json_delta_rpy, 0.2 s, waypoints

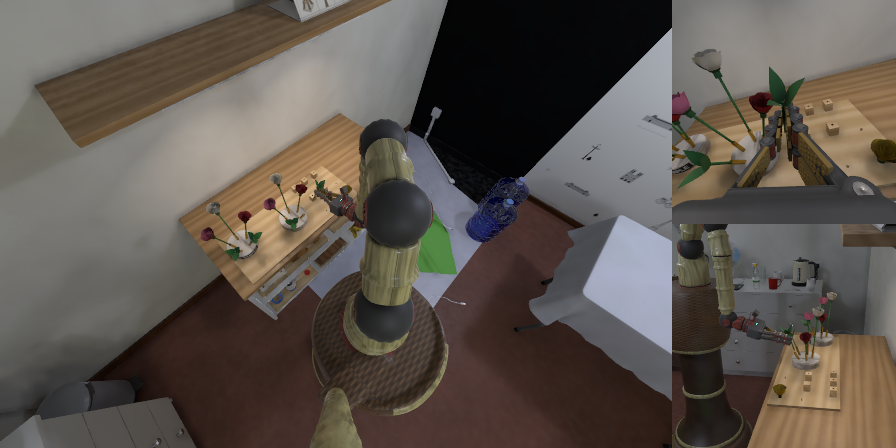R 581 -264 192, 95 4 -30, -1 -98 -20, 3. Base. Camera 26 141 1093, 37 -34 -87, -68 -74 0

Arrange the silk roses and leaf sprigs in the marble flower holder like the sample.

{"arm": {"position": {"x": -24.3, "y": 42.7, "z": -10.7}, "rotation": {"roll": 4.2, "pitch": -5.8, "yaw": -0.2}, "grip": 0.00}}
